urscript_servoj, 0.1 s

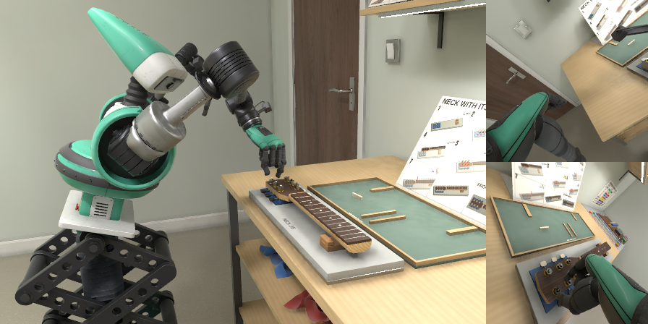R joints 149 25 -117 118 97 -97 139, 471 -101 86, 0 0 -100, 53 -85 0, 12, tips 15 27 124, 15 66 125, 6 44 72, -10 40 63, -21 39 57. L joints 110 75 -45 136 92 -104 58, 403 231 224, 0 0 -100, -100 0 0, 96, tips 15 12 123, 21 -106 124, 4 -106 125, -13 -107 122, -28 -104 102. Torso joints 115. Base. Camera 88 -1277 432, 24 94 -25, 97 -26 -5
servoj([2.6057, 0.4306, -2.0415, 2.0562, 1.6876, -1.6851, 2.4328]) # right
rq_move(222) # right
set_thumb([0.015, 0.027, 0.124]) # right
set_index([0.015, 0.066, 0.125]) # right
set_middle([0.006, 0.044, 0.072]) # right
set_ring([-0.010, 0.040, 0.063]) # right
set_little([-0.021, 0.039, 0.057]) # right
servoj([1.9256, 1.3130, -0.7838, 2.3756, 1.6104, -1.8148, 1.0089]) # left
rq_move(0) # left
set_thumb([0.015, 0.012, 0.123]) # left
set_index([0.021, -0.106, 0.124]) # left
set_middle([0.004, -0.106, 0.125]) # left
set_ring([-0.013, -0.107, 0.122]) # left
set_little([-0.028, -0.104, 0.102]) # left
set_torso([0.115])
set_base([0.000, 0.000, 0.0000])

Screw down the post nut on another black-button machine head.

servoj([2.6214, 0.6411, -2.0338, 2.2533, 1.4412, -1.5004, 2.0175]) # right
rq_move(223) # right
set_index([0.015, 0.065, 0.125]) # right
set_middle([0.006, 0.043, 0.074]) # right
set_ring([-0.010, 0.040, 0.064]) # right
set_little([-0.021, 0.039, 0.059]) # right
servoj([1.9260, 1.3107, -0.7848, 2.3752, 1.6088, -1.8164, 1.0097]) # left
set_base([0.000, 0.000, 0.0002])
